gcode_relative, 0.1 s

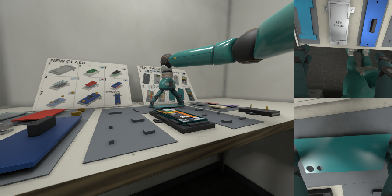R 621 -321 4, 0 -1 -100, -7 -100 1, 126, tips 0 -92 134, 12 90 137, -12 90 137. L 366 218 214, 0 0 -100, 0 -100 0, 126, tips 0 75 145, 12 -74 147, -12 -74 147. Base. Camera 178 -33 90, 93 -36 -8, -36 -93 0

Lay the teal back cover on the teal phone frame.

T1 M100 (thumb) 0.0 1.0 2.1
T1 M100 (index) 0.0 -1.4 1.3
T1 M100 (middle) 0.0 -1.4 1.3
